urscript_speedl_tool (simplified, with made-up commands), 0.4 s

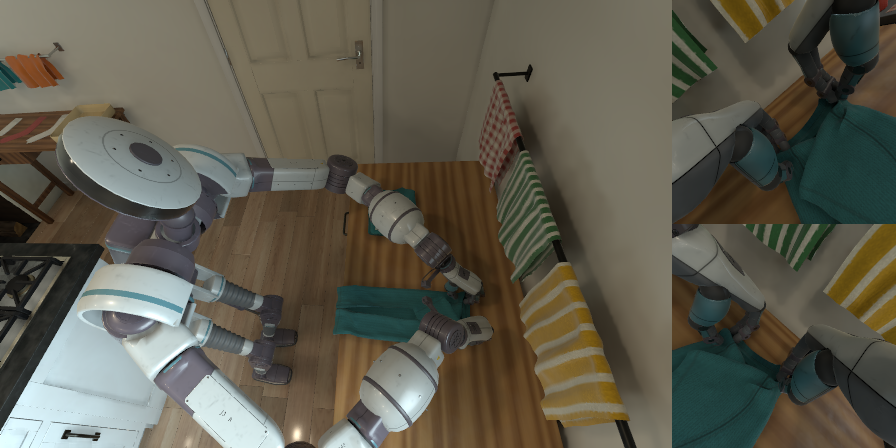R 283 1054 299, 4 100 1, 98 -4 18, 0, tips 20 55 150, 29 68 154, 6 66 153. L 299 1084 443, 3 100 -2, -94 4 34, 20, tips 22 -42 150, 30 -79 153, 6 -84 153. Base. Camera 1886, -10 81 58, 99 12 0

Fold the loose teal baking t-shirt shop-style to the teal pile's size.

right: speedl(in_tool([0.000, 0.000, 0.000, 0.00, 0.00, 0.00]), a=5)
right: rq_move(255)
right: set_thumb([-0.001, 0.003, 0.000])
right: set_index([0.000, -0.001, -0.002])
right: set_middle([0.000, 0.000, 0.000])
left: speedl(in_tool([0.000, 0.010, 0.005, 0.00, 0.00, 0.00]), a=5)
left: rq_move(255)
left: set_thumb([-0.001, 0.008, 0.006])
left: set_index([-0.001, 0.002, 0.002])
left: set_middle([0.000, 0.011, -0.001])
set_base([0.000, 0.000, 0.000])
